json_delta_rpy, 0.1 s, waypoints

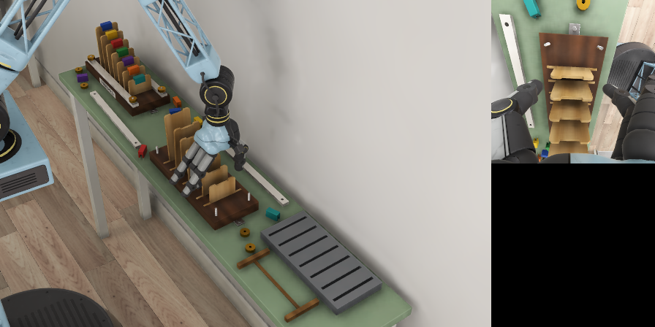R 590 -192 110, -1 0 -100, -100 -7 1, 108, tips 0 -66 176, 30 122 159, 0 65 178, -30 122 159. Base. Camera -60 -1420 1284, 40 66 -63, 86 -51 0

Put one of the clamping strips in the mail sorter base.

{"arm": {"position": {"x": -4.2, "y": 20.1, "z": 18.9}, "rotation": {"roll": 0.0, "pitch": 0.1, "yaw": 0.0}, "grip": 0.69, "thumb": {"thumb_x": 0.0, "thumb_y": 3.0, "thumb_z": 0.0}, "index": {"index_x": 0.0, "index_y": 3.0, "index_z": -3.0}, "middle": {"middle_x": 0.0, "middle_y": -2.0, "middle_z": 0.0}, "ring": {"ring_x": 0.0, "ring_y": 1.9, "ring_z": -1.4}}, "base": {"forward": -0.4, "left": 0.0, "turn_left": 0.0}}
